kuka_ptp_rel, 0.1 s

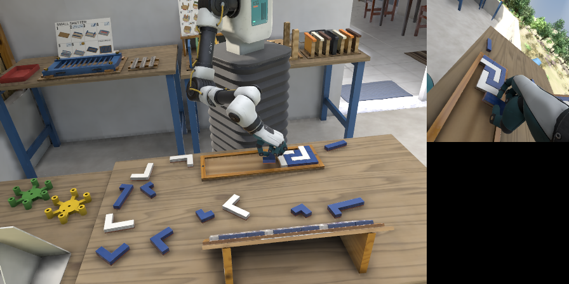R joints 7 24 101 51 -81 -44, 444 -270 864, 0 0 -100, 63 78 0, 8, tips 18 30 107, 19 62 108, 7 45 63, -10 43 56, -22 41 51. Torso joints 423. Base. Camera 1164 -944 1536, -73 44 -52, 56 83 -8

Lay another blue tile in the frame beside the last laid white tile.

PTP_REL {A1 1.03, A2 -0.81, A3 -1.37, A4 0.15, A5 -1.38, A6 -2.39}
GRIP(0.0)
